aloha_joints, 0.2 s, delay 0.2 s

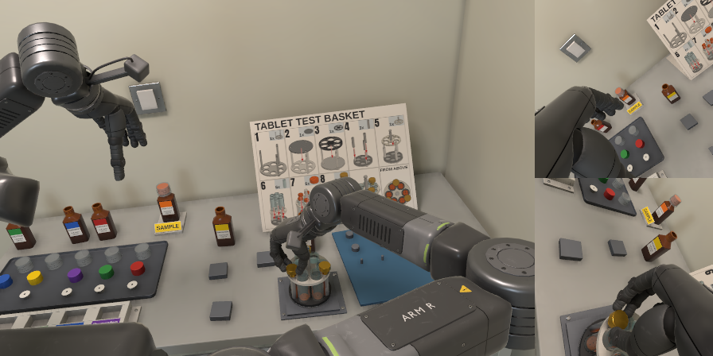R joints 91 69 -95 107 98 -49 -18, 458 -265 109, 0 -1 -100, 62 78 0, 17, tips 14 31 124, 24 63 125, 6 64 124, -10 40 60, -21 40 55. L joints 112 12 -64 93 73 -112 74, 437 -12 407, 0 0 -100, -100 0 0, 96, tips 15 12 123, 21 -106 124, 4 -106 125, -13 -107 122, -28 -104 102. Torso joints 308. Base. Camera -198 -300 721, 85 8 -51, 2 -99 -11
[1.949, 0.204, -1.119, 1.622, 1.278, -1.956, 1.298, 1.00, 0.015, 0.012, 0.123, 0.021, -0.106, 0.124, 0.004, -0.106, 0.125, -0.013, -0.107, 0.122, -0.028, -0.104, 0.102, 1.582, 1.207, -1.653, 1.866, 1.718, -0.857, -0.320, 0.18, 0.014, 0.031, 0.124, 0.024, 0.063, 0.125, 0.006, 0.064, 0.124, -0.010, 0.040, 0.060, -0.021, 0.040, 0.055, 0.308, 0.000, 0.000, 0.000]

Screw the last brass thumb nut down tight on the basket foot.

[1.949, 0.204, -1.119, 1.621, 1.277, -1.956, 1.297, 1.00, 0.015, 0.012, 0.123, 0.021, -0.106, 0.124, 0.004, -0.106, 0.125, -0.013, -0.107, 0.122, -0.028, -0.104, 0.102, 1.601, 1.232, -1.679, 1.975, 1.422, -0.829, 0.165, 0.02, 0.017, 0.042, 0.121, 0.023, 0.058, 0.123, 0.005, 0.059, 0.123, -0.010, 0.041, 0.057, -0.021, 0.041, 0.052, 0.308, 0.000, 0.000, 0.000]
